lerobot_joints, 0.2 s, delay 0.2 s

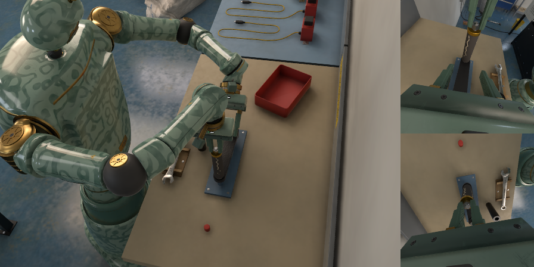R joints 107 14 -100 87 -110 100 -52, 485 -27 1034, 0 1 -100, -100 -4 0, 16. L joints 58 42 -57 98 124 -70 -35, 484 77 981, 0 -82 -58, -100 1 0, 61. Torso joints 340. Base. Camera 705 -656 1955, -24 57 -78, 96 25 -11
{"right_j1.pos": 107.1, "right_j2.pos": 14.4, "right_j3.pos": -99.8, "right_j4.pos": 87.4, "right_j5.pos": -110.1, "right_j6.pos": 99.9, "right_j7.pos": -51.7, "right_grip.pos": 15, "left_j1.pos": 57.9, "left_j2.pos": 42.4, "left_j3.pos": -57.2, "left_j4.pos": 97.9, "left_j5.pos": 124.2, "left_j6.pos": -70.4, "left_j7.pos": -34.6, "left_grip.pos": 55, "t1.pos": 340.3, "forward.pos": 0.0, "left.pos": 0.0, "turn_left.pos": 0.0}

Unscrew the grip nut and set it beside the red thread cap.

{"right_j1.pos": 109.8, "right_j2.pos": 13.9, "right_j3.pos": -103.0, "right_j4.pos": 87.6, "right_j5.pos": -106.3, "right_j6.pos": 96.7, "right_j7.pos": -100.9, "right_grip.pos": 0, "left_j1.pos": 58.0, "left_j2.pos": 42.4, "left_j3.pos": -57.2, "left_j4.pos": 98.0, "left_j5.pos": 124.2, "left_j6.pos": -70.5, "left_j7.pos": -34.4, "left_grip.pos": 55, "t1.pos": 339.2, "forward.pos": 0.0, "left.pos": 0.0, "turn_left.pos": 0.0}
